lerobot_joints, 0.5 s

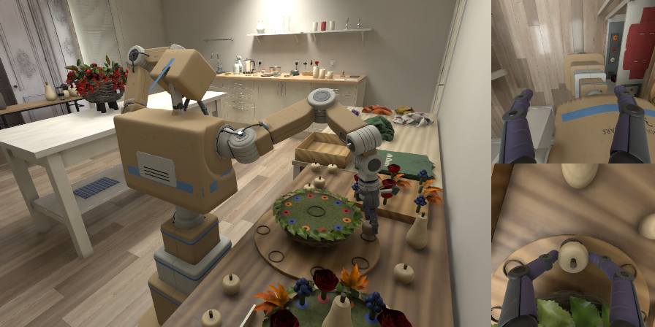R joints 120 33 92 103 64 9 -73, 160 -679 67, 7 -16 -98, -91 -41 0, 44, tips 0 -30 146, 0 30 146. L joints 154 17 -94 110 -81 60 -84, 251 130 315, 0 0 -100, 0 -100 0, 126, tips 0 75 146, 0 -74 147. Torso joints 432. Base. Camera -679 -744 648, 76 50 -42, 53 -85 -4
{"right_j1.pos": 119.7, "right_j2.pos": 32.7, "right_j3.pos": 92.3, "right_j4.pos": 102.7, "right_j5.pos": 64.4, "right_j6.pos": 8.7, "right_j7.pos": -73.3, "right_grip.pos": 35, "right_thumb_x.pos": 0.0, "right_thumb_y.pos": -30.0, "right_thumb_z.pos": 145.9, "right_index_x.pos": 0.0, "right_index_y.pos": 30.1, "right_index_z.pos": 146.3, "left_j1.pos": 153.6, "left_j2.pos": 16.9, "left_j3.pos": -93.5, "left_j4.pos": 109.8, "left_j5.pos": -81.5, "left_j6.pos": 59.9, "left_j7.pos": -84.1, "left_grip.pos": 100, "left_thumb_x.pos": 0.0, "left_thumb_y.pos": 74.6, "left_thumb_z.pos": 146.0, "left_index_x.pos": 0.0, "left_index_y.pos": -74.0, "left_index_z.pos": 146.6, "t1.pos": 432.4, "forward.pos": 0.0, "left.pos": 0.0, "turn_left.pos": 0.0}

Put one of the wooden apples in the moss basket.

{"right_j1.pos": 118.3, "right_j2.pos": 33.3, "right_j3.pos": 94.0, "right_j4.pos": 102.6, "right_j5.pos": 63.7, "right_j6.pos": 7.3, "right_j7.pos": -73.2, "right_grip.pos": 23, "right_thumb_x.pos": 0.0, "right_thumb_y.pos": -18.2, "right_thumb_z.pos": 142.9, "right_index_x.pos": 0.0, "right_index_y.pos": 13.8, "right_index_z.pos": 142.1, "left_j1.pos": 153.6, "left_j2.pos": 16.8, "left_j3.pos": -93.5, "left_j4.pos": 109.7, "left_j5.pos": -81.5, "left_j6.pos": 59.9, "left_j7.pos": -84.1, "left_grip.pos": 100, "left_thumb_x.pos": 0.0, "left_thumb_y.pos": 74.6, "left_thumb_z.pos": 146.0, "left_index_x.pos": 0.0, "left_index_y.pos": -74.0, "left_index_z.pos": 146.6, "t1.pos": 432.4, "forward.pos": 0.1, "left.pos": 0.0, "turn_left.pos": 0.0}
